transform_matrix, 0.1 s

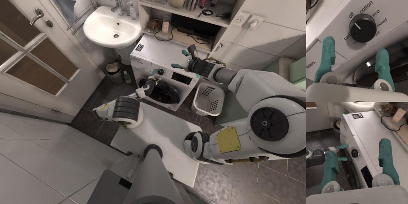R 422 66 1088, 44 81 -39, 87 -28 41, 72. L 465 205 814, 96 1 -29, -24 -56 -79, 72. Camera -8 24 1513, 33 15 -93, 41 -91 0
right matrix: -0.222 0.870 0.439 0.422 0.519 -0.276 0.809 0.066 0.826 0.407 -0.390 1.088; gripper: 0.072
left matrix: 0.166 -0.237 0.957 0.465 -0.829 -0.559 0.006 0.205 0.533 -0.795 -0.290 0.814; gripper: 0.072

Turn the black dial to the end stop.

right matrix: -0.222 0.871 0.439 0.422 0.518 -0.276 0.810 0.066 0.826 0.407 -0.390 1.088
left matrix: 0.168 -0.179 0.969 0.469 -0.723 -0.691 -0.003 0.186 0.670 -0.701 -0.246 0.813
